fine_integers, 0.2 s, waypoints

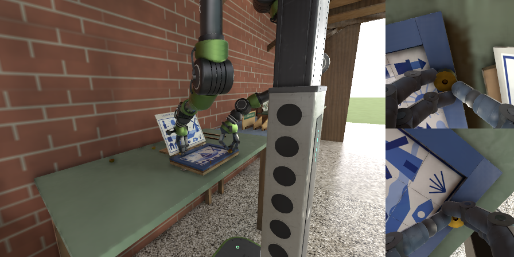R 219 -139 52, 0 1 -100, -75 -66 -1, 2, tips 0 -7 140, 12 0 141, -12 23 148. L 407 34 50, 0 0 -100, 95 -31 0, 5, tips 0 11 142, 12 -23 147, -12 1 140. Base. Camera -236 657 358, 65 -73 -21, -75 -66 -3
21889,-13923,5165,-28541,12819,22,151,0,-713,14006,1152,-13,14081,-1151,2308,14796,40661,3368,4973,25435,18393,3,509,0,1113,14176,1151,-2267,14727,-1151,55,14021,0,0,0

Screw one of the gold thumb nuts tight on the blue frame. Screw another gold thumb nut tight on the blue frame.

21146,-13981,4809,-28747,12739,130,715,0,-1079,14009,1151,300,14091,-1152,2690,14781,40427,3998,4869,25472,18430,-6,1053,0,1491,14176,1152,-2559,14705,-1151,-303,14056,41,19,4
